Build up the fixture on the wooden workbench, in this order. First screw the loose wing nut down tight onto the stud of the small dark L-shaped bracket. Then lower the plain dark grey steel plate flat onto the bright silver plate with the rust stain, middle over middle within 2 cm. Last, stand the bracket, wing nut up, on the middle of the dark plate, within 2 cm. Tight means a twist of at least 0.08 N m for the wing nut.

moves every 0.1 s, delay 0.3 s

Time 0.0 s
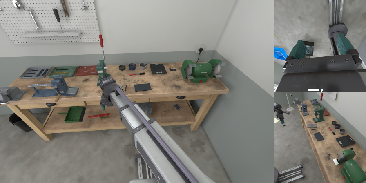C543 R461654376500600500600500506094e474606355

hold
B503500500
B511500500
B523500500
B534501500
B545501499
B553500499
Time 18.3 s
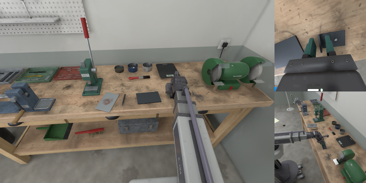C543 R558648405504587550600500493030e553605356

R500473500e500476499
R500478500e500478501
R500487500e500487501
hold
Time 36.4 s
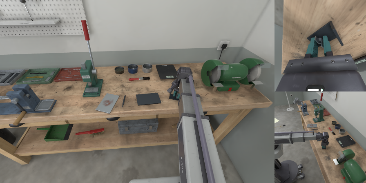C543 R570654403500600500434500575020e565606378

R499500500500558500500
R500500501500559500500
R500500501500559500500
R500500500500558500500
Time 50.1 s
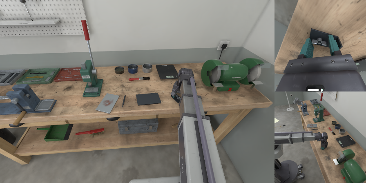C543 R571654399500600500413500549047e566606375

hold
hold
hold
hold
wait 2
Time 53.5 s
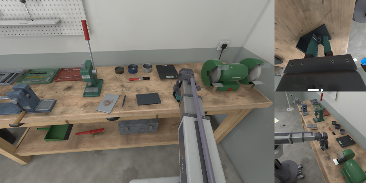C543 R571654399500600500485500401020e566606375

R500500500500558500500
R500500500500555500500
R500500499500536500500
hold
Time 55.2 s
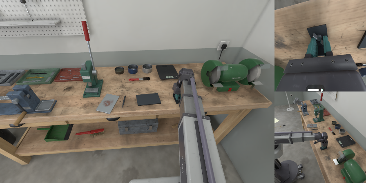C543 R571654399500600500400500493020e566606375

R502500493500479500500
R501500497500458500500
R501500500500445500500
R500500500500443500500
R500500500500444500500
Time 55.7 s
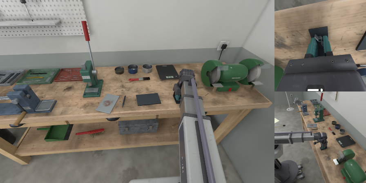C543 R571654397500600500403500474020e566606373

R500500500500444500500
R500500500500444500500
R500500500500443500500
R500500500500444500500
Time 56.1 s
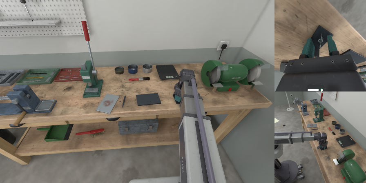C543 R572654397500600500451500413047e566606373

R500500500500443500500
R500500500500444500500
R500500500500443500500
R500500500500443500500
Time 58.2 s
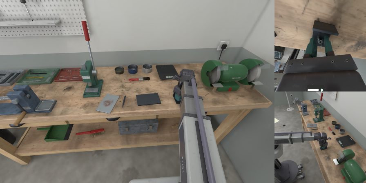C543 R572654397500600500587500549020e566606373

hold
hold
hold
R500501500
R500503500
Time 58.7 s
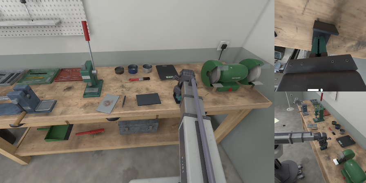C543 R572654397500600500588500548002e566606373

R500504500
hold
hold
hold
R500502501499522500500
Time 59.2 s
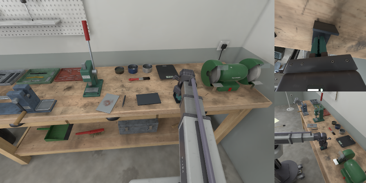C543 R572654398500600501588500548003e566605373

R500502501499544500500
R500502501500556500500
R500501500500558500500
R499501500500558500500
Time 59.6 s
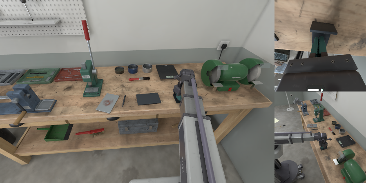C543 R572654398500600500598500522002e566606374

R499501500500558500500
R499501501500558501500
R498501501500558501500
R498501501500559500500
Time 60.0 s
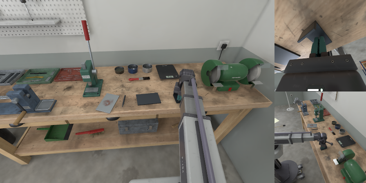C543 R572654398501600500589500454002e566606373

R498501501500558500500
R498501501500557500500
R498501502500556500500
R497501502500547500500
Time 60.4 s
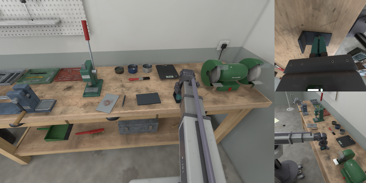C543 R572654397501600500528500404002e566606373

R497501503500536500500
R499501502500530500500
R500501502500527500500
R500501501500519500500
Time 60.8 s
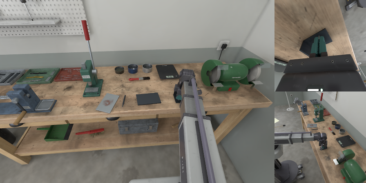C543 R572654397500600500460500408002e567606373

hold
hold
hold
R501501501500502500514
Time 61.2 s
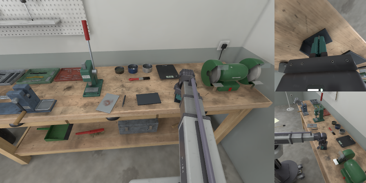C543 R572654397500600500435500424002e566606373

hold
hold
hold
hold
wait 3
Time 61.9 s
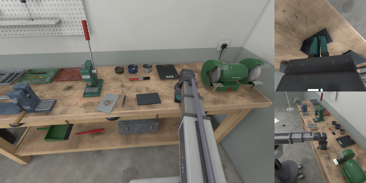C543 R572654398500600500435500424011e566606373

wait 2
R499498500
R499492500e499491499
R499483500e499483500
R500476500e500478500
R500475500e500475500
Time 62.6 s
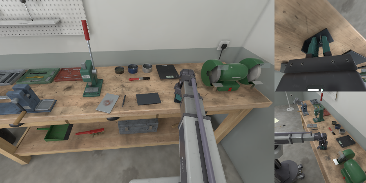C543 R572654397500600500434500425016e567606373

R500480500e500480500
R500490500
hold
hold
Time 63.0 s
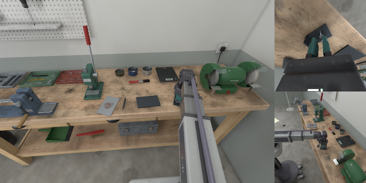C543 R572654397500600500434500425016e566606373

hold
hold
B496500500
B486500500
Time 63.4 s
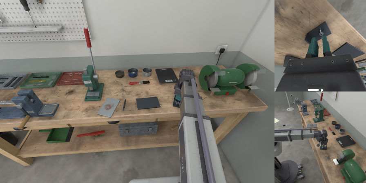C543 R572654397500600500434500425016e566606373

B471499500
B456499499
B445499499
B441499499
B444499500
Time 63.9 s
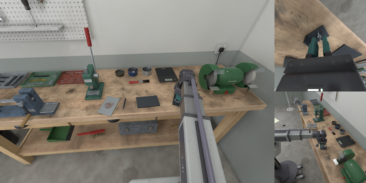C543 R572655397500600500434500425016e566606372

B451499500
B464499500
B480500500
hold
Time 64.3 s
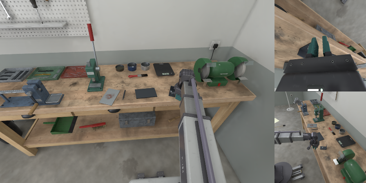C543 R572654397500600500434500425016e566606371

hold
hold
hold
hold
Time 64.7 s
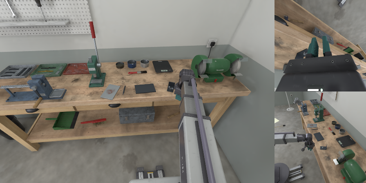C543 R572654397500600500434500425016e566606373

hold
R489500511500495500500
R477500523500490500496
R464500537500485500500
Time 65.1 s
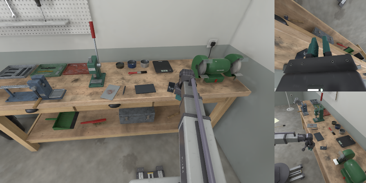C543 R572654397500600500434500425016e566606373

R458500543500482500494
R453500547500480500500
R453500547500480500500
R453500548500481501497
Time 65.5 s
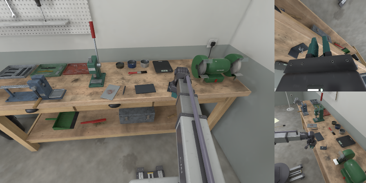C543 R564654405500600500443500418016e560606380

R452500548501480501497
R453500548501480501500
R453500547500480500495
R453500548500480500500
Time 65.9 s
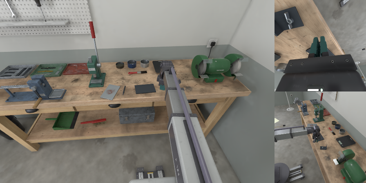C543 R545654424501600500468500405006e544606400

R454500546500481501500
R463500538501484501500
R473500528501489500500
R485500514501494500500
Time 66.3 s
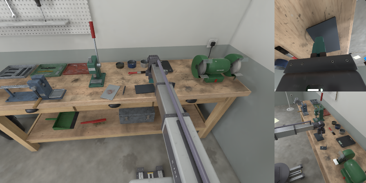C543 R523654446501600500499500400000e523606424

hold
R500500500
hold
hold
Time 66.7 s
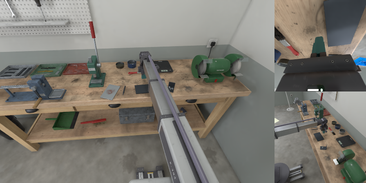C543 R513654456501600500513500401000e516606431

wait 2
R500505500e501505501
R500513500e501513501
R500522500e501520501
R500527500e501523501
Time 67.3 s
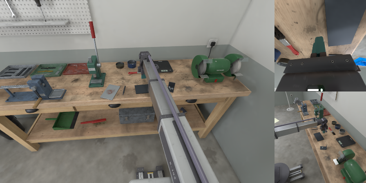C543 R513654456500600501513501401000e516606431

R500527500e501524501
R500523500e500523501
R500515500e500515501
R500506500
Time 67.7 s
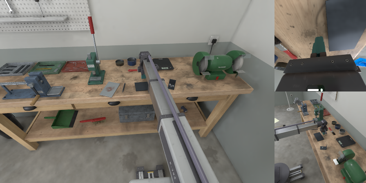C543 R513654456500600501513501401000e517604431

hold
hold
hold
R500500496
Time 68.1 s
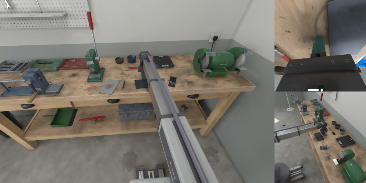C543 R513654456500600501513501401000e517606431

R500500491
R501500486
R502500482
R503500475
R504500468
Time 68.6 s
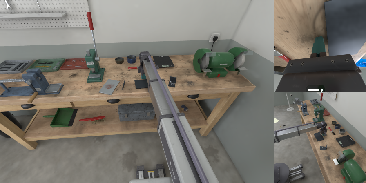C543 R513654454500600501513501401000e517606429

R504500463499499500500
R505500464
R504500469499500500500
R503500477
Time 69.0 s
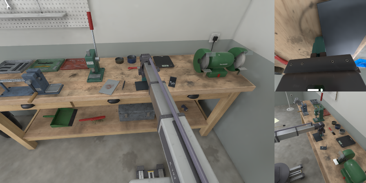C543 R514654445500600501513501401000e518606420

R501500487
hold
hold
hold
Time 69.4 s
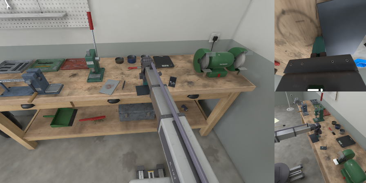C543 R516654433500600500514500401000e519606408

R500499505508500501500
R499498511517500503500
R498493517525499504500
R497487519531499504510
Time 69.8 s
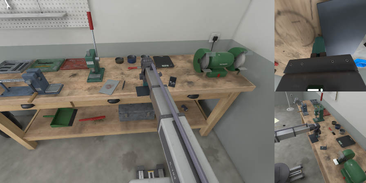C543 R516654432500600500514500401000e519606407

R499480510534499504509
R501474497535500505525
R503468481535500505500
R503463469533500505540
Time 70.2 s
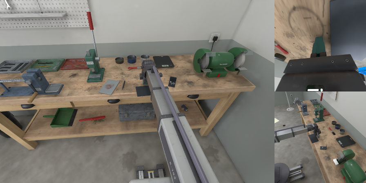C543 R515652438495595530514531406000e521606398

R504462459530500505540
R504464455527500504540
R503465452525500503540
R502466453523500503540
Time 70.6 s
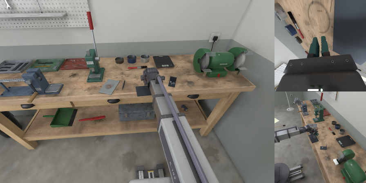C543 R516640432490571570511570430015e524606373

R502470461519500503540
R502478472514500502540
R501487486508500501534
R500494495
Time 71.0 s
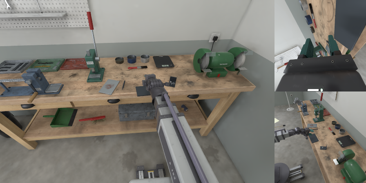C543 R517626413487543589507590458051e528606345

hold
hold
hold
hold
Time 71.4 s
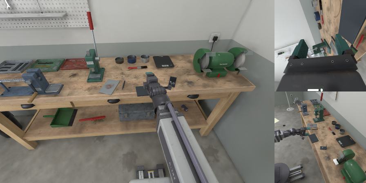C543 R518621405486531594505595470087e529606335

hold
R500500501
hold
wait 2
R500502500
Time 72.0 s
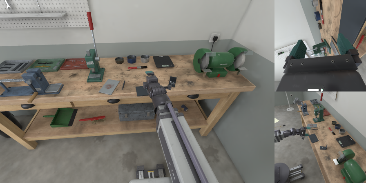C543 R518621406486531594505595470094e528606335

R500507500e500507500
R500515500e500515500
R500523500e500521500
R500529500e500524501
R500530500e500524501
R500528500e500524501
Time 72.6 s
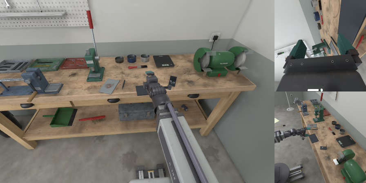C543 R518621406486531594505595470094e528606335

R500528500e500524501
R500527500e500523500
R500527500e500523500
R500526500e500523500
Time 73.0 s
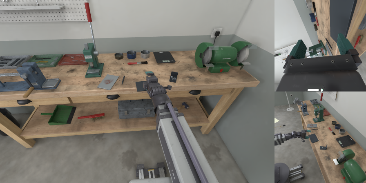C543 R518621406486532594505595468094e528606335

R500523500e500523499
R500516500e500519499
hold
hold
